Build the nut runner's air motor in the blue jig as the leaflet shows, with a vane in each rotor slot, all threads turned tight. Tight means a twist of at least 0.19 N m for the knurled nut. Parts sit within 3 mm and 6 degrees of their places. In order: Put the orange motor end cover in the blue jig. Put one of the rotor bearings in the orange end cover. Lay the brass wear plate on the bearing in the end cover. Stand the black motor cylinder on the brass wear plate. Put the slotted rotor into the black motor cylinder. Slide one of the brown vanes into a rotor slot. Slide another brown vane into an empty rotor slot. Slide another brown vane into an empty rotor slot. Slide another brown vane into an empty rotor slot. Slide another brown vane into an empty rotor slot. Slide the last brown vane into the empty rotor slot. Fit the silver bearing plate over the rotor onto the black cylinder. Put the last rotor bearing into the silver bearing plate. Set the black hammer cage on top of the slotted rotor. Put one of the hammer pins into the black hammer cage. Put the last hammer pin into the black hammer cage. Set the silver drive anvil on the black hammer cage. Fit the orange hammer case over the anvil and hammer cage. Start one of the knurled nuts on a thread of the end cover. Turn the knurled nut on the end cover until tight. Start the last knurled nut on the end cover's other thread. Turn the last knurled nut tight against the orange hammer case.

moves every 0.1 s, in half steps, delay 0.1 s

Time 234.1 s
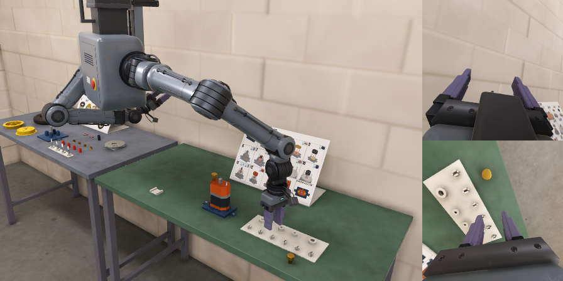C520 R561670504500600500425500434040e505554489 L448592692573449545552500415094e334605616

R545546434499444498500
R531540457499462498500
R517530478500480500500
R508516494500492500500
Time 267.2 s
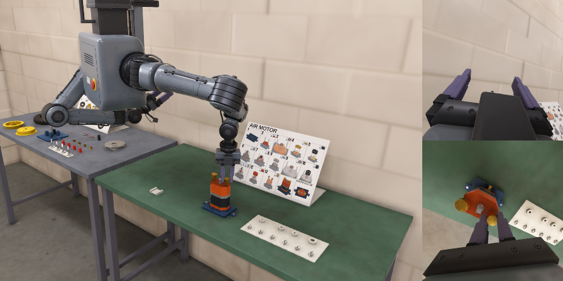C520 R521656566499600500599501489024e516553501 L448592692573449545552500415094e334605616

R501500502501618498500
R502500501499616498500
R502500501499616498500e502498501
R502500501499616498500
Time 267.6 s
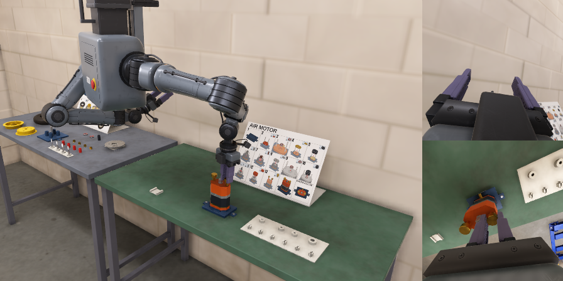C520 R521656566499600500554500416024e515554501 L448592692573449545552500415094e334605616

R502500501498616499500
R502500501498618499500
R502500499498616499500
R502500499498616499500
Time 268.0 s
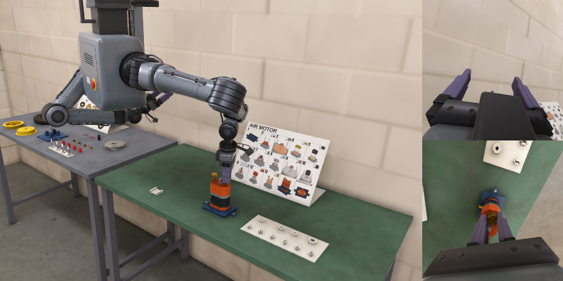C520 R521656566500600500479500402024e515555500 L448592692573449545552500415094e334605616

R502498499498618499500e503500505
R502498499498618499500
R502498499498616499500
R501498498500616500500
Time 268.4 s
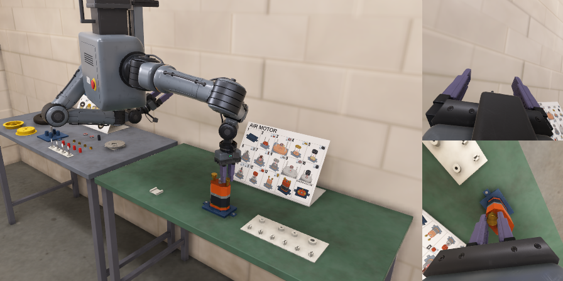C520 R521656566500600500410500456024e515555500 L448592692573449545552500415094e334605616

R501498498500618500500e500498500
R501498498500618500500
R501498498500618500500
R500500500500620500500
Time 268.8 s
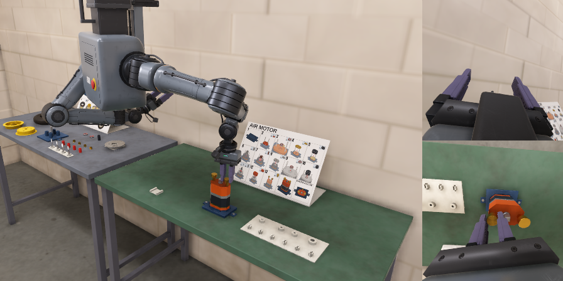C520 R521656566500600500414500551024e515556500 L448592692573449545552500415094e334605616

R500500500500620500500
R500500500500612500500e501498502
R500500500500568500500
R500500500500524500500
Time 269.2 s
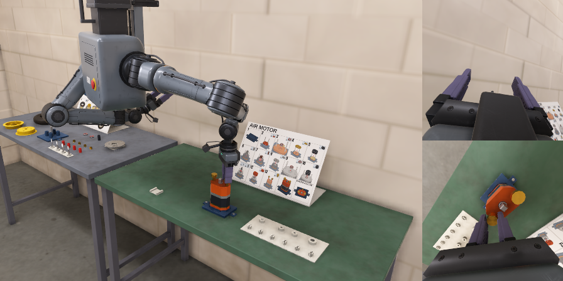C520 R521656566500600500484500599024e514556500 L448592692573449545552500415094e334605616

R500500500
hold
R500500500500502500510
R500498500500502500508
hold
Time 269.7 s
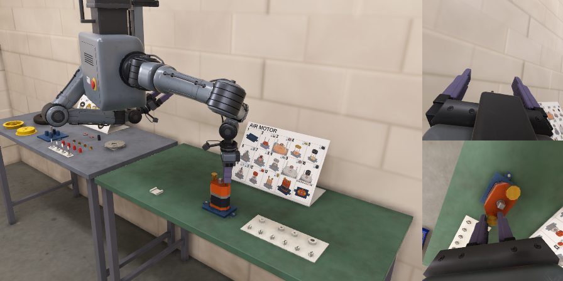C520 R521656566500600500493500600023e514556500 L448592692573449545552500415094e334605616

hold
hold
hold
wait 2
R500500500500454500500
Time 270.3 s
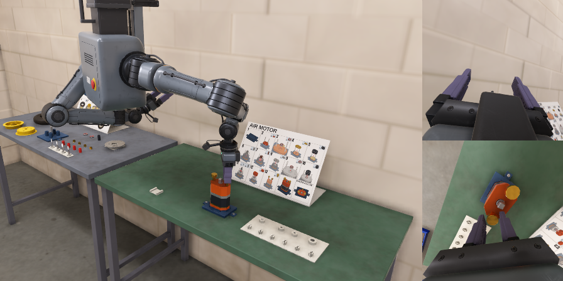C520 R521656566500600500494500600031e514556500 L448592692573449545552500415094e334605616

R500502500500408500500
R500502500500392500500
R500500500500392500500
R500500500500392500500e502494501
